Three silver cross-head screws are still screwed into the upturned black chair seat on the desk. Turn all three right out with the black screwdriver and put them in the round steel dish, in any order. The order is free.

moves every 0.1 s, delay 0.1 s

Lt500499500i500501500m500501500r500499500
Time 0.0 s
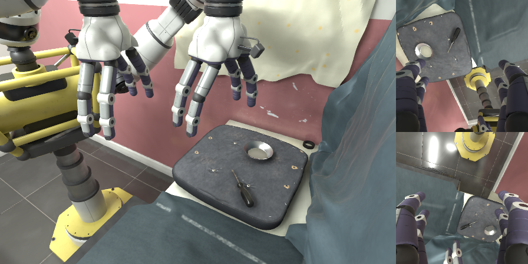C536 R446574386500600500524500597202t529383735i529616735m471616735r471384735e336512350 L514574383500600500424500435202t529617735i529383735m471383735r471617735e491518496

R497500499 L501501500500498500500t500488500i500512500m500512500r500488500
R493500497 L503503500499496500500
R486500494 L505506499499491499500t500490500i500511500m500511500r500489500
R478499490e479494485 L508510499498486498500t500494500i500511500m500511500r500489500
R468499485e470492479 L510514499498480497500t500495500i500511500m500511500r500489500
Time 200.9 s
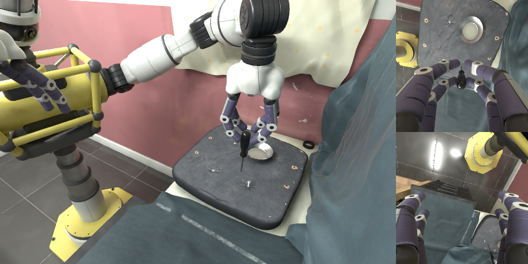C536 R389574361500600500524500597202t529383735i529616735m471616735r471384735e281509318 L541599392505599509591499458012t529519735i529482735m471476736r471522735e510543497

L496501498501549501500
L495500496501548501500e504506505
L493500496501549501500e504505505
L491500495501549502500e504506504
L489501494501549502500e505509503
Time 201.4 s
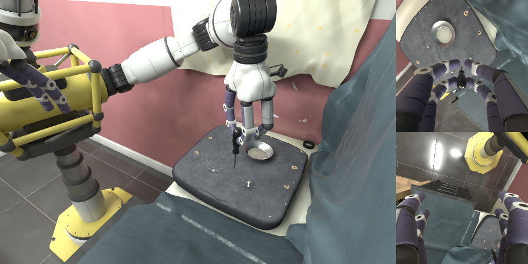C536 R389574361500600500524500597202t529383735i529616735m471616735r471384735e281509318 L539599391510599504520502402012t529519735i529482735m471476736r471522735e513547500

L487501494501550502500e505509503
L484500496501551502500e504507503
L481500497501551503500e504508502
L480501498501552503500e505510501
L479501500502551503500e504510500
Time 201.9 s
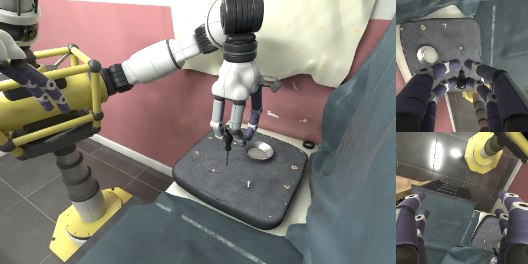C536 R389574361500600500524500597202t529383735i529616735m471616735r471384735e281509318 L530599388507600498430503428012t529519735i529482735m471476736r471522735e515551502

L477500502502551504500e503508499
L476501503502552504500
L479501506502549504500
L479502509502549504500
L482505510502545504500e501502503
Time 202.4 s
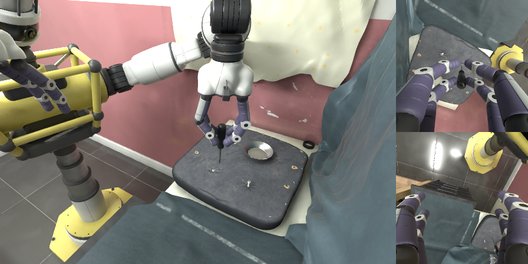C536 R389574361500600500524500597202t529383735i529616735m471616735r471384735e281509318 L517600390499600498404499528012t529519735i529482735m471476736r471522735e518558502

L486510512502540504500e497490509
L491514512502533503500e497489511
L496515511501524502500e501499509
L500514508501516502500e503506506
L501510506501510502500
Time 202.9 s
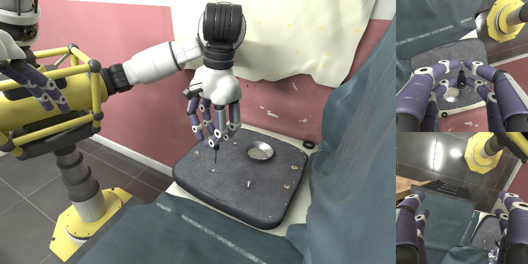C536 R389574361500600500524500597202t529383735i529616735m471616735r471384735e281509318 L511607396495600503440495580012t529519735i529482735m471476736r471522735e518557507

L500505503500505501500
hold
hold
hold
hold
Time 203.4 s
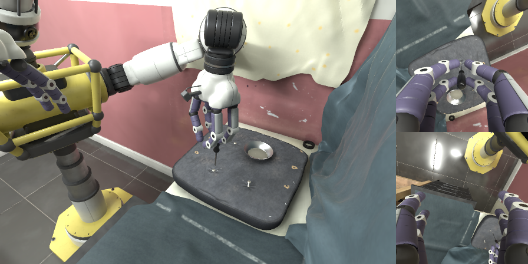C536 R390574361500600500524500597202t529383735i529616735m471616735r471384735e281509318 L511609397494600503446494584012t529519735i529482735m471476736r471522735e518558508

L500500500
hold
R500501500e503505496
R500503500e508517486
R500506499e513527480 L500499500e499503498
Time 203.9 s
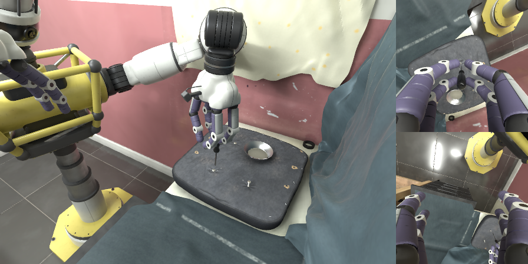C536 R390574361500600500524500597202t529383735i529616735m471616735r471384735e282510317 L511609397494600503446494584012t529519735i529482735m471476736r471522735e518558507

R500509499e515531480 Le499504498
R500510500e515532482 Le499505497
R500512500e515532483 Le499506497
R500515499e516534485 L500499500e499508496
R500516500e516535486 Le498509496
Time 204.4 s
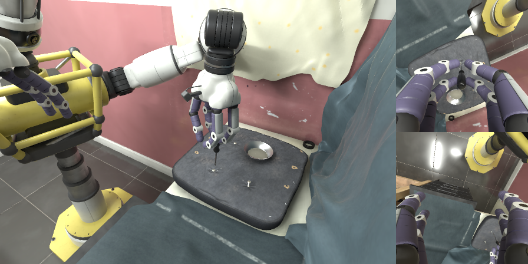C536 R390580360501600500524500597202t529383735i529616735m471616735r471384735e290529306 L511609397494600503445494584012t529519735i529482735m471476736r471522735e518562506

R500518500e517537487 Le498510495
R500519500e517537488 L500498500e498511495
R501520500e516537489 Le498512494
R501521500e517538489 Le498512494
R500523500e517538489 Le498512493
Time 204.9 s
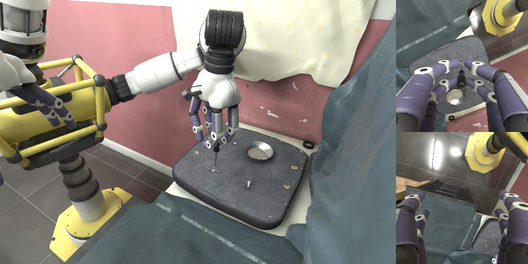C536 R390590360501600500524500597202t529383735i529616735m471616735r471384735e298549299 L511608397494600503446494584012t529519735i529482735m471476736r471522735e517568504

R500523500e516537490 Le498512493
R500522500e516537491 Le498512493
R500523500e516537491 Le498511493
R501523500e515535492 Le496507496
R500522500e515534493 Le494502497
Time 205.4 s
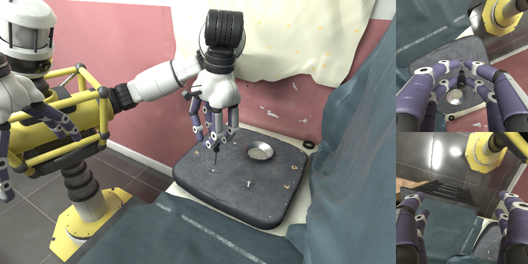C536 R390601360501600500524500597202t529383735i529616735m471616735r471384735e304565294 L511608397494600503445494584012t529519735i529482735m471476736r471522735e516574502

R500521500e515534493 Le492500499
R500521500e514531494 L500501500e492500499
R500519501e511526496 Le492501499
R500517500e507522497 Le492501499
R500516500e505519497 Le492502498
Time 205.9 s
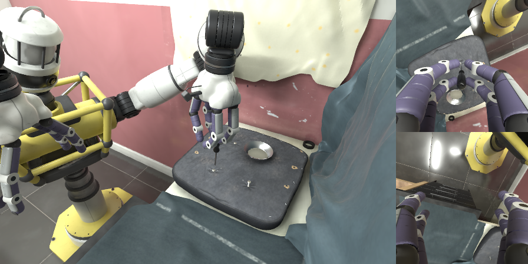C536 R390612360501600500524500597202t529383735i529616735m471616735r471384735e311582291 L511609397494600503446494584012t529519735i529482735m471476736r471522735e513575501

R500514500e504516498 Le492502498
R500513501e503514498 L499500500e493501498
R500511500e502511498 Le495500499
R500508500e502508498 Le496500499
R499506501e501507498 L500501500
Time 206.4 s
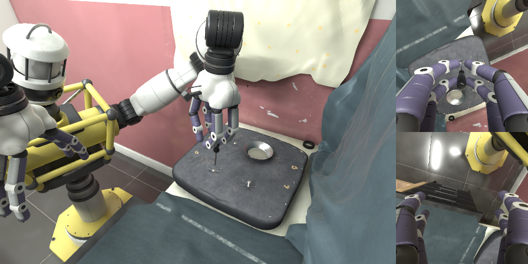C536 R390620360500600500524500597202t529383735i529616735m471616735r471384735e313591290 L511609397494600503445494584012t529519735i529482735m471476736r471522735e509576500

R500505501
R500502500
L500500500
hold
hold
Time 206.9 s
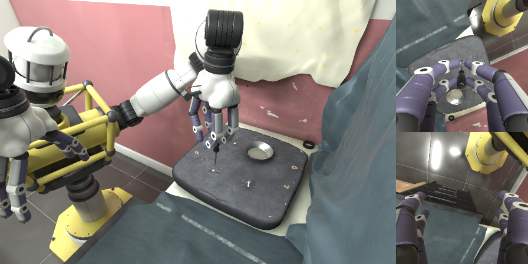C536 R389621361500600500524500597202t529383735i529616735m471616735r471384735e313592289 L511608397494600503445494584012t529519735i529482735m471476736r471522735e508576500

R500501500
hold
L499500499
L499501496
L498501494
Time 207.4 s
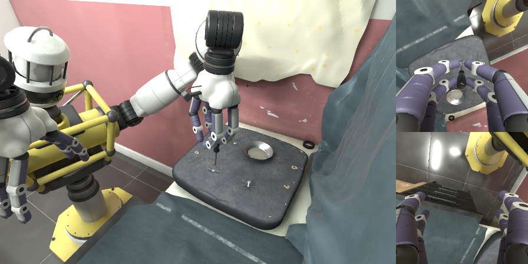C536 R390621361500600500524500597202t529383735i529616735m471616735r471384735e313592289 L511609397494600503445494584012t529519735i529482735m471476736r471522735e508576500

L497502493500500501500
L497502494e497498496
L499503497
L500502500
hold
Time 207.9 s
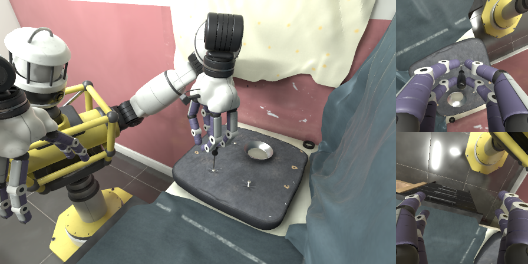C536 R389622361500600500524500597202t529383735i529616735m471616735r471384735e313593289 L510610394493600504446493584012t529519735i529482735m471476736r471522735e508576498

hold
L500501499
hold
hold
hold
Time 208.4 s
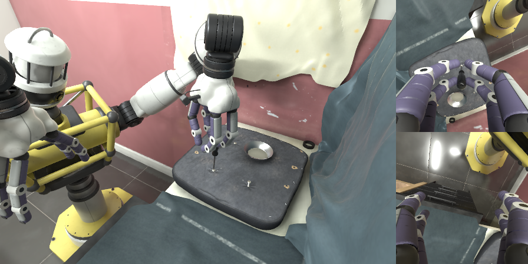C536 R389621361500600500524500597202t529383735i529616735m471616735r471384735e313593289 L510610394493600503445494584012t529519735i529482735m471476736r471522735e508576498

L500501500
L500502500
L500503500
L500503500
L500502500
L500502500
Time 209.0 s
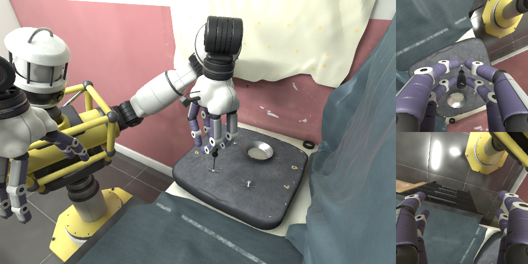C536 R390622361500600500524500597202t529383735i529616735m471616735r471384735e313593289 L510612394493600503445494584012t529519735i529482735m471476736r471522735e508576498

L500502500
hold
L500501500
L500502500
hold
L500500500
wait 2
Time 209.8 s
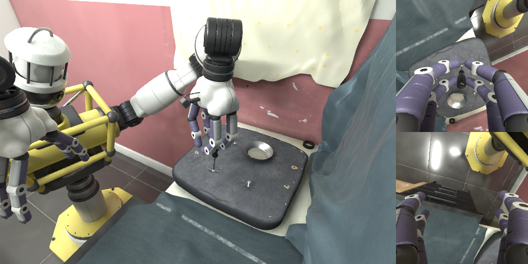C536 R390622361500600500524500597202t529383735i529616735m471616735r471384735e313593289 L510612394493600503445494584012t529519735i529482735m471476736r471522735e509577499

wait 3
L500504501
L500508501
L500510501
L501512500
L501514500m500550474
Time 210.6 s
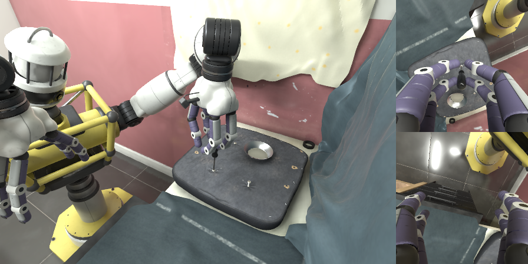C536 R389621361500600500524500597202t529383735i529616735m471616735r471384735e313593289 L510613394494600503445494584012t529519735i529482735m471476735r471522735e509577499

L501515500
L501515500500498501500
L502515500500495502500
L502515499499492502500r500452476
L504515498499489502500
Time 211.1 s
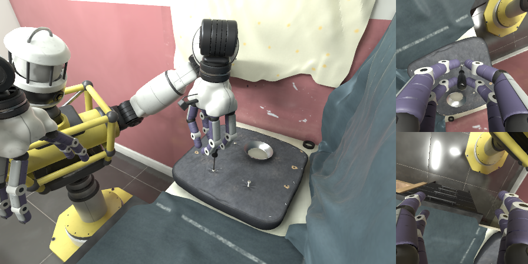C536 R389622361500600500524500597202t529383735i529616735m471616735r471384735e313593289 L510613394496600504443495582012t529519735i529482735m471477734r471522734e509577499

L504515498499486502500r500452477e503503507
L505515497499483502500m500548476e502502508
L505515497498481501500e502502509
L505515497498479501500r500453478e503503510
L506515498498478501500e503503510
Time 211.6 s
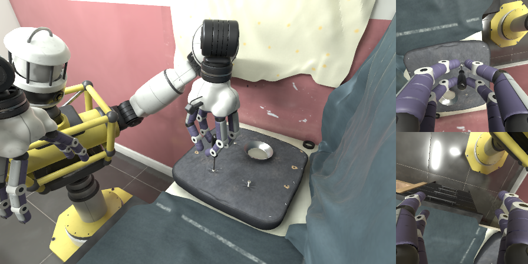C536 R389622361500600500524500597202t529383735i529616735m471616735r471384735e313593289 L511613393497600503423496564012t529519735i529482735m471477734r471522734e507574499

L507515498498478500500m500548477e503503511
L507515498497477500500r500453479e503502511
L507515498497478500500e502501512
L507515499497478500500e502501512
L507515499497477500500m500547478r500453479e502501511
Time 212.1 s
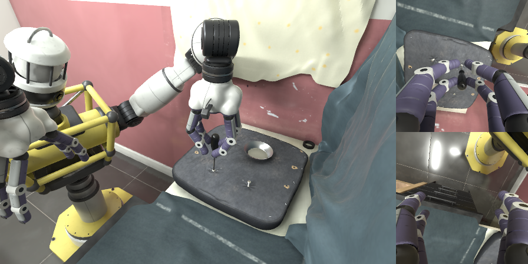C536 R389622361500600500524500597202t529383735i529616735m471616735r471384735e313593289 L513613392499600501405499530012t529519735i529482735m471478734r471523735e505571501

L507514499497478500500
L507514500497481499500
L506514500498484499500
L505515500498486500500m500547479r500454480
L504515499497490500500m500546479
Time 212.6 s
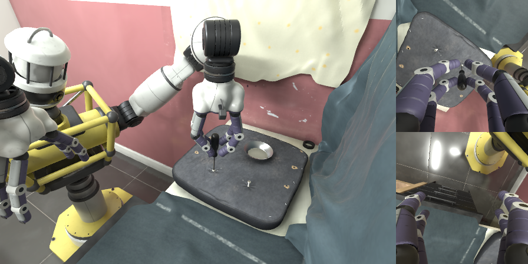C536 R389621361500600500524500597202t529383735i529616735m471616735r471384735e314593289 L516613392501600501400501495012t529519735i529482735m471478734r471523735e503569501

L504514500497494499500
hold
hold
Lm500546480
L502515499
L502514499498498500500
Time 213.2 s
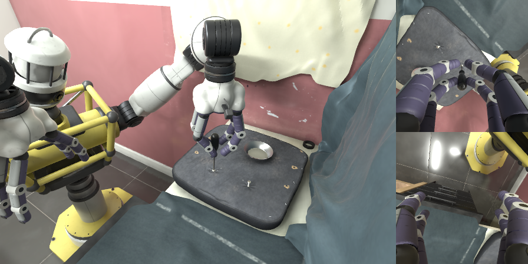C536 R389621361500600500524500597202t529383735i529616735m471616735r471384735e313593289 L516613392502600500401502485012t529519735i529482735m471478734r471523735e502569502

L505509500498488499500e499498509
L508503500497476498500m500545480r500454480e494492510
L509503503497463497500r500454480e492490512
L510503506497453496500e489487512
L509503508498448495500m500546479r500454479e486485511
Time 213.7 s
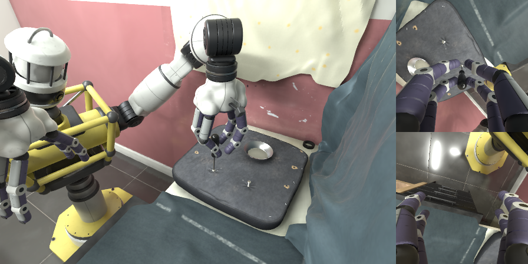C536 R389621361500600500524500597202t529383735i529616735m471616735r471384735e314593289 L519613392504600501412504453012t529519735i529482735m471477736r471523736e499565502

L508504509498448495500e485484508
L506504510499448495500m500546478r500454478e483483507
L504504511499449495500e482483505
L501504512499449495500m500547477r500453477e480483503
L499504512499448495500e479483502
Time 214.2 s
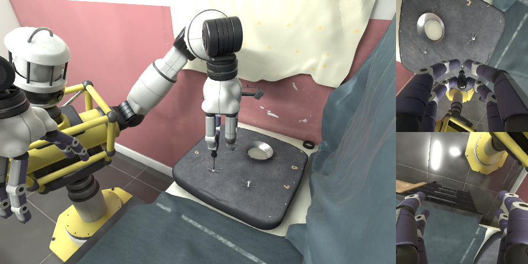C536 R389621361500600500524500597202t529383735i529616735m471616735r471384735e313593289 L522612398509599506499506400012t529519735i529482735m471477736r471523736e488554505

L497504511500448495500e478482499
L495504510500447495500m500547476r500452476e476482496
L493504509500448495500e475482495
L492504508501449495500m500548476e480487495
L491504506501451496500m500548475r500452475e490493495
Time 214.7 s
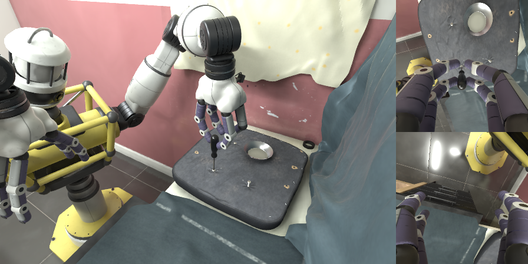C536 R389622361500600500524500597202t529383735i529616735m471616735r471384735e314593289 L520612403507599512576502436012t529519735i529482735m471477736r471523736e478547504

L491504503501454496500e498499496
L491505501501454497500r500451474e500500496
L490505499501453497500e501501496
L490505498501453497500m500548475e501501496
L491505496501452497500m500548474r500451473e502502496
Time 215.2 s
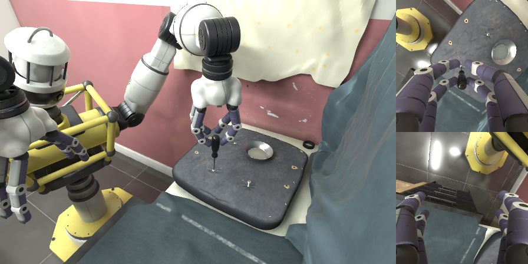C536 R389621361500600500524500597202t529383735i529616735m471616735r471384735e313592289 L514612404500599514596495529012t529519735i529482735m471478736r471523736e476545503

L492505495500454498500e502502496
L493505493500453498500m500549474e503502496
L494504493500457499500e508506498
L496505493501465499500e518512500
L499504496501477500500e519513501
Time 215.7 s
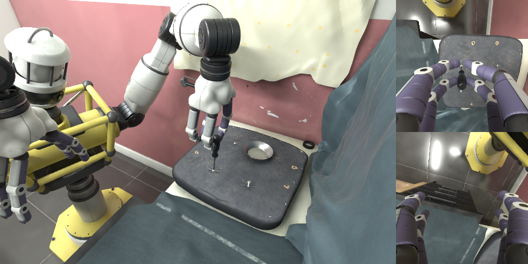C536 R389621361500600500524500597202t529383735i529616735m471616735r471384735e314593289 L509612401495599511542492590012t529519735i529482735m471478735r471523736e478547502

L500504498500489501500e512508501
Le506504500
L500504500
hold
L500503502501506501500e510508499
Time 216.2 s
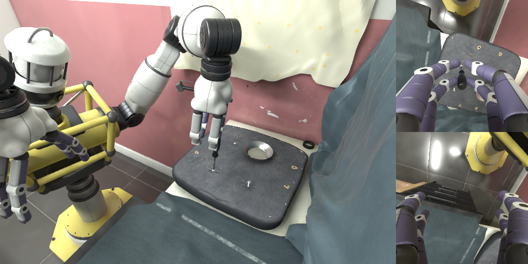C536 R389621361500600500524500597202t529383735i529616735m471616735r471384735e313592289 L509612400494599510528492596012t529519735i529482735m471478735r471523736e481549503

L501500504501517502500e518514500
L504498506501531503500e518514499
L506498508501543504500e517513499
L507499508502549504500e517514499
L509501507502550504500e518515498
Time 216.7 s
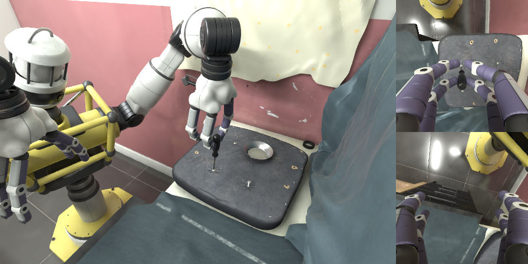C536 R389621361500600500524500597202t529383735i529616735m471616735r471384735e313593289 L510611402496599513566493575012t529519735i529482735m471478735r471523736e488554504

L510501505502550504500e517515498
L511501503502549503500e515515498
L511502500501548503500e514515498
L511502498501548503500e513514498
L511502497501549503500e513513497
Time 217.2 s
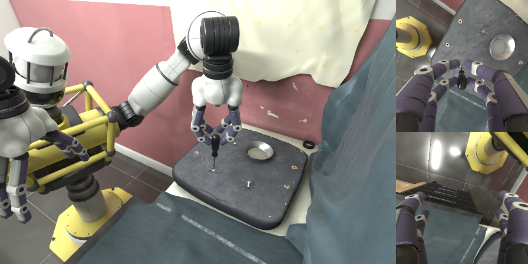C536 R389622361500600500524500597202t529383735i529616735m471616735r471384735e313593289 L517611405504599514598499481012t529519735i529482735m471478735r471523736e498564504

L510502495501550503500e513513497
L509502493501549502500e512513496
L507502491501549502500e511514496
L505502490501549502500e511513496
L503501489501549503500e510512496
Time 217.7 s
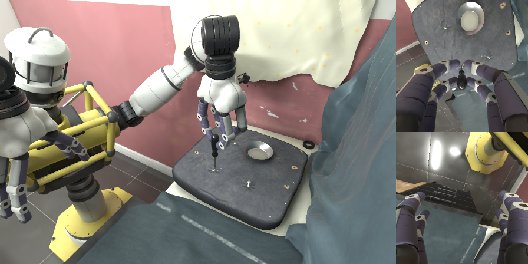C536 R390622361500600500524500597202t529383735i529616735m471616735r471384735e313593289 L522611401509599510549504413012t529519735i529482735m471478735r471523736e504570503

L501500489500549503500e509511496
L500502489500549503500e509512496
L498502489500548503500e509513496
L495501490500549504500e509513494
L492500491501550504500e509514494
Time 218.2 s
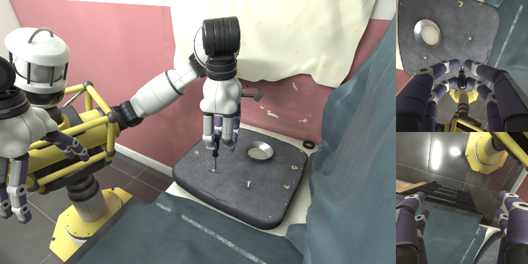C536 R390622361500600500524500597202t529383735i529616735m471616735r471384735e314593289 L522612395509600503459506409012t529519735i529482735m471478735r471523736e509577500

L492502493501548503500e508512494
L491501494500549504500e508512493
L490501496500548504500e506510494
L490501498501547504500e502504496
L489500500501548504500e499499498
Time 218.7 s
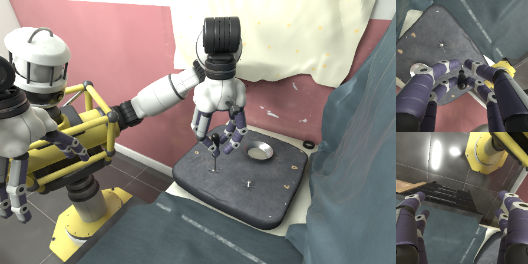C536 R390622361500600500524500597202t529383735i529616735m471616735r471384735e314593289 L516612391502600498400502490012t529519735i529482735m471478735r471523736e513584497

L489499502501547504500e497495499
L490500504501546504500e496494501
L492500505501545504500e495492501
L494501506501538503500e496493502
L495502505501527502500e496494503
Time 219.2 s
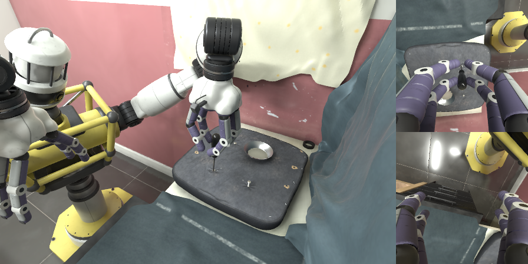C536 R390622361500600500524500597202t529383735i529616735m471616735r471384735e313593289 L511612392495600501425496565012t529519735i529482735m471478735r471523736e512581497

L499504501501504500500e496494502
L503503497500480499500e496494503
L507503495500462497500
L510503494500452497500e493489506
L511502495499448496500e491487508
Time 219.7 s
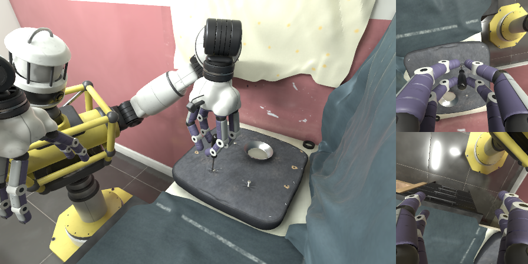C536 R389622361500600500524500597202t529383735i529616735m471616735r471384735e314593289 L511613393495600501421496561012t529519735i529482735m471478735r471523736e509578499

L512502497499448496500e491487509
L512502500498448495500e491487510
L512502502499447495500e489485510
L511502504499448495500e488485509
L511501506499448495500e487485508
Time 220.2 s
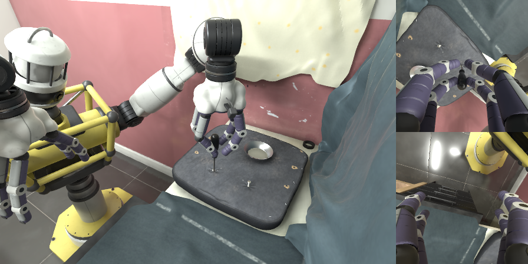C536 R389622361500600500524500597202t529383735i529616735m471616735r471384735e313593289 L518613392503600499405502469012t529519735i529482735m471478735r471523735e504570502

L509501508499448495500e486485508
L507501510499448495500e485484507
L506501511499448495500e484483505
L503501511500450496500e484484503
L501501512500448496500e482483501
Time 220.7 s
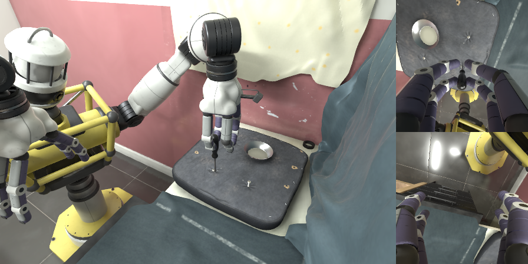C536 R389622361500600500524500597202t529383735i529616735m471616735r471384735e313593289 L522613396509600503473506404012t529519735i529482735m471477735r471523735e496562505

L498501512500448495500r500451474e481483500
L496501511500449495500e480483498
L494501510501449496500e479482496
L492501509501448496500e478482494
L491501507501449496500e477483493
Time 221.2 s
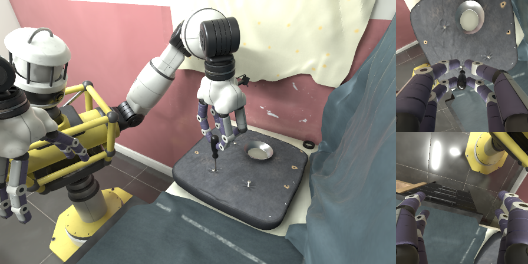C536 R389622361500600500524500597202t529383735i529616735m471616735r471384735e314593289 L521612402508599511565503424012t529519735i529482735m471477736r471523735e486553505

L490501504501451497500e477484491
L490501503500451497500e481487492
L489501501500451497500e489494493
L489501499500453497500e497499495
L490501496500454498500e502501495
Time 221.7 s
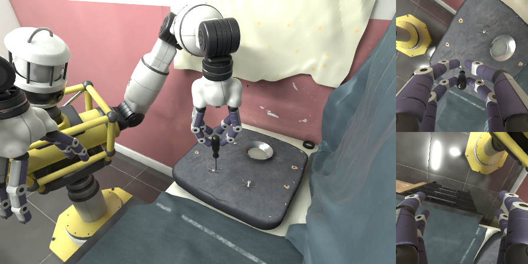C536 R389622361500600500524500597202t529383735i529616735m471616735r471384735e314593289 L515612405501599515598496518012t529519735i529482735m471477736r471523735e475545503

L490501495500453498500e503501496
L492501493500454498500e503502497
L493501492500454498500e503502498
L494501491499454498500e504503499
L496501492499462498500e511508503
